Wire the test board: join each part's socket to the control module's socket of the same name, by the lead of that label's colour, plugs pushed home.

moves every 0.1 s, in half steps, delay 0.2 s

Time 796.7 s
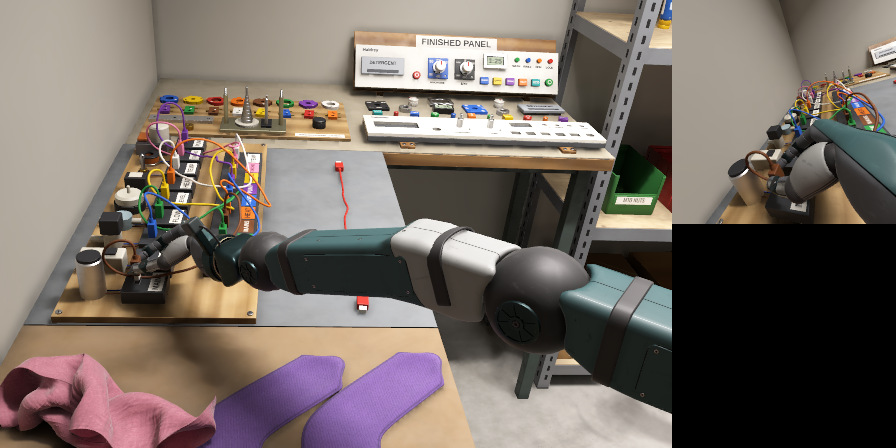C529 R438636453412547497496497600006t515532624i516560625m507545564e553588373

hold
hold
R501500497
R502502495
R500504496
R500506496
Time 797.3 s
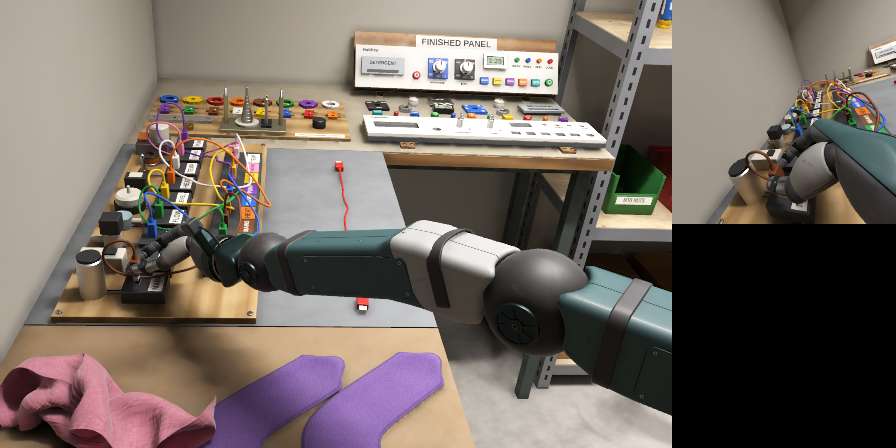C529 R438636453412547497495497600006t515532624i516560625m507545564e553588373

R500504500
R500500504
R501500508
R500500511
R499498515500502500500
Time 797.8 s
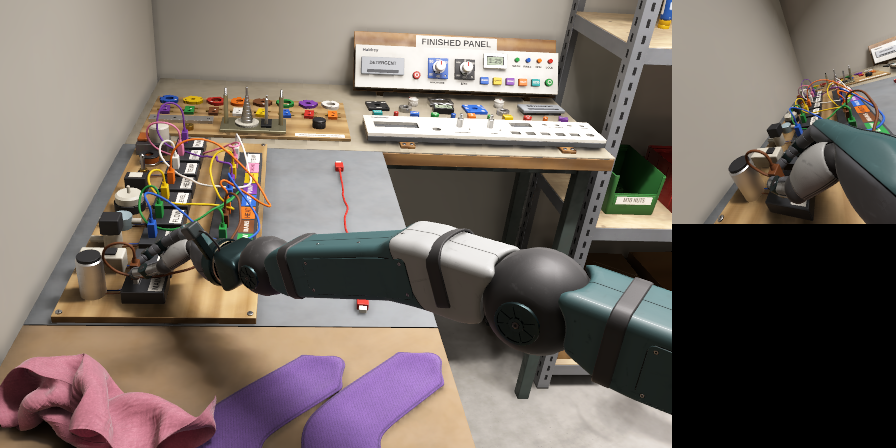C529 R438637452412547497495497600006t515532624i516560625m507545564e553589373

R499500515
R500500513
Re504544499
hold
R501500502
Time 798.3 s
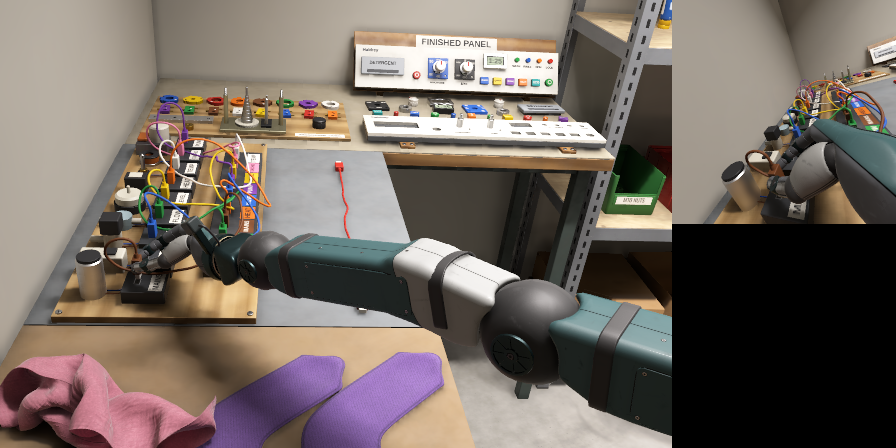C529 R437637456412547498496498600006t515532624i516560625m507545564e554599373

hold
hold
R499500496e496472501
R498498490
R500496487
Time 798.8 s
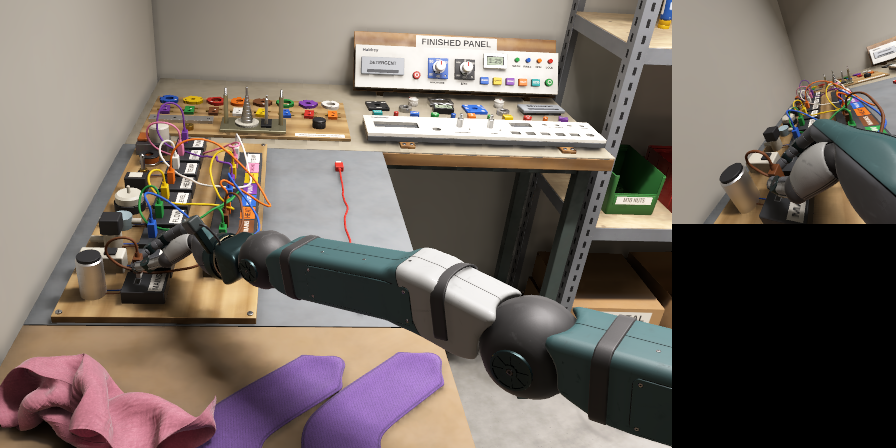C529 R438637456412547498497497600006t515532624i516560625m507545564e554600373

R502496489
R501498491
R499498492500500500500
hold
Rt502507498
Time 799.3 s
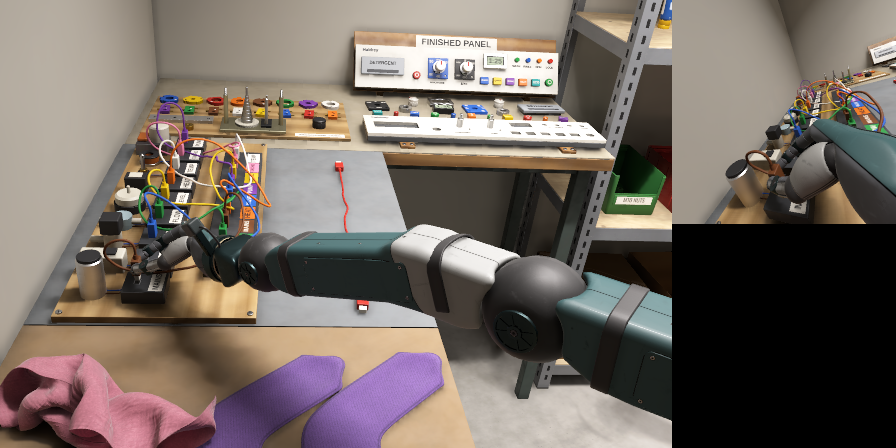C529 R438636453412547498496498600006t515532624i516560625m507545564e553590373

hold
hold
hold
R502500499
R503502501
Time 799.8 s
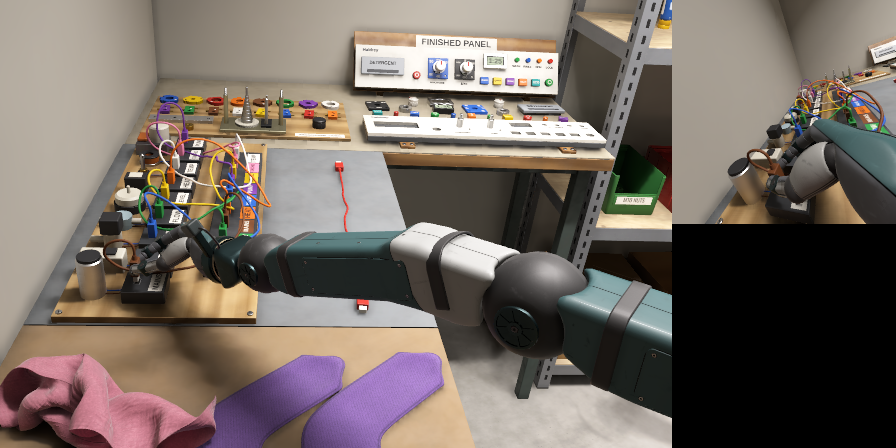C529 R437636453412547497496498600006t516532624i516560625m507545564e553589373

hold
R500504500
R500504500
R500504500
R500502500500500500500
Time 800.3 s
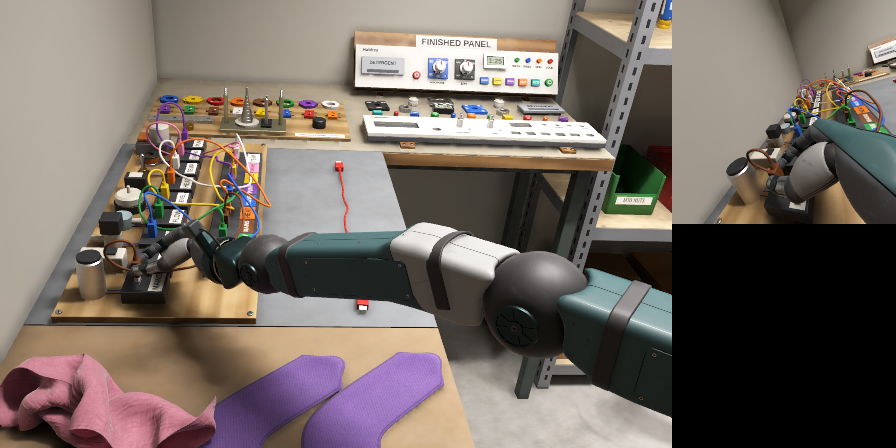C529 R438637453412547497496498600006t516532624i516560625m507545564e553590373

R499502498
R499502498499500498500
R500502500500498496500t499507498
hold
hold
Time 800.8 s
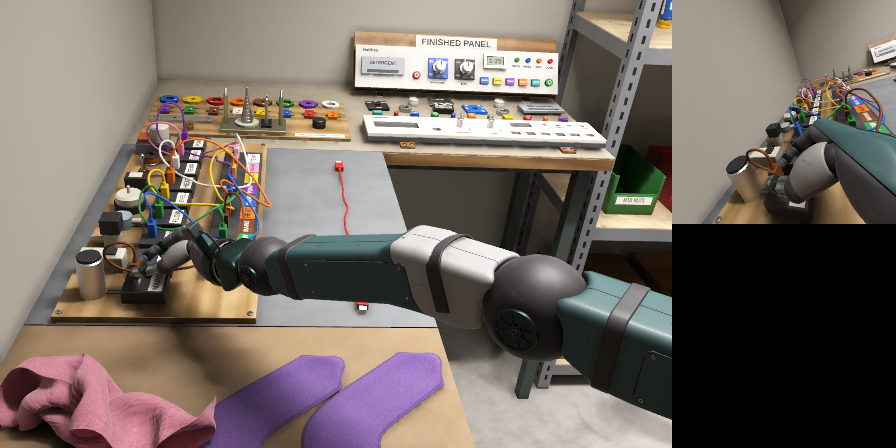C529 R438637453412547497496498600006t517532624i516561625m507545564e553590373

R500504500t500508498i501493498
Rt500509497i501491497
Rt500511497i501490497m500500499
Rt500512496i501488496
Rt500513496i502487496
Rt500514496i502486496
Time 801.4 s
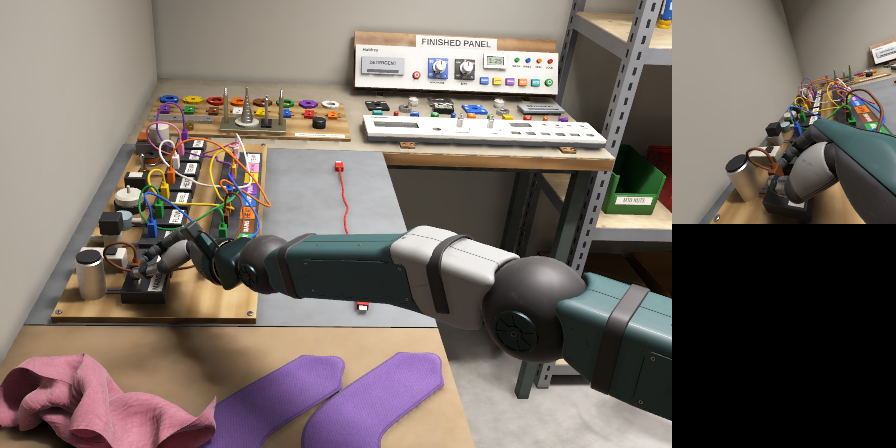C529 R438638453413548497495497600005t516533624i516560625m507545563e553591373

R500504500t500515495i503485495
R500506500t500516495i503484494
Ri503483494
R499508498
R499510498
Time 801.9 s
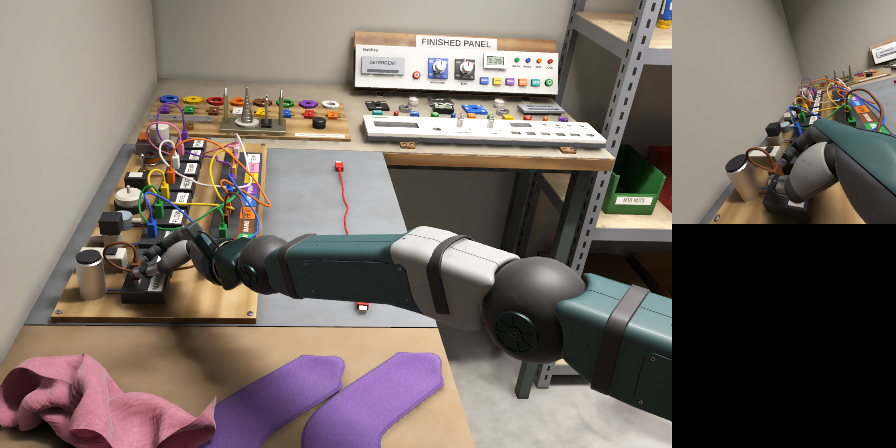C529 R438638453413548497495497600004t517533624i516560626m507545563e553591373

R499512498
R500512500
R500514500
R499514498
hold
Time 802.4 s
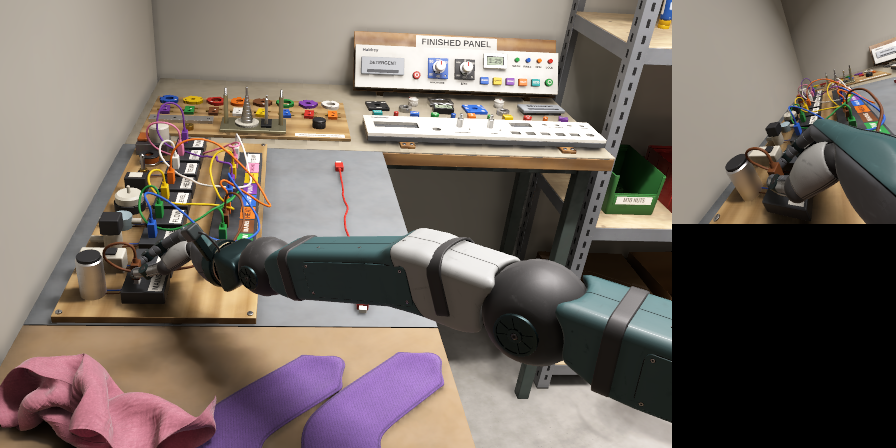C529 R438638453412548497495497600004t517533624i517560626m507545563e553592373

R499514498
hold
hold
hold
R500504500t499512496i501487496
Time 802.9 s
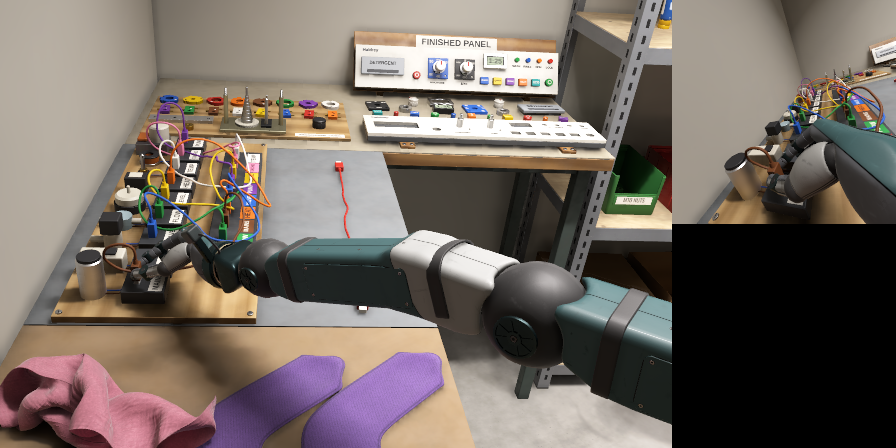C529 R438639453412548497495497600004t517533624i517560626m507545563e553592373

R500498500t499504499i500496499
Rt500499500i500501500
R502500499t501497500i501503500
Rt501495500i501504500
R500498500i500503500
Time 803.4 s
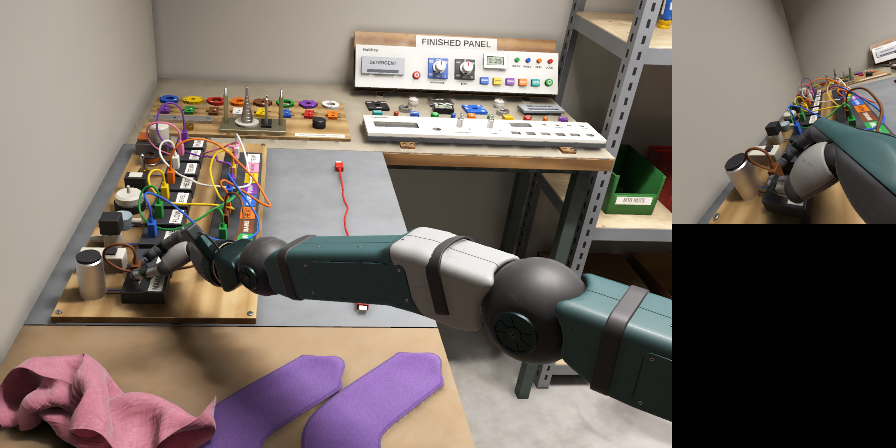C529 R438638453413549497495497600007t517531624i516563626m507545563e553591373

R498490501t499498500i499503500m500499502
R498480501m500499506
R496476501t498499500m500498507
R496478501i499500499m499500506
R498488501m499500502
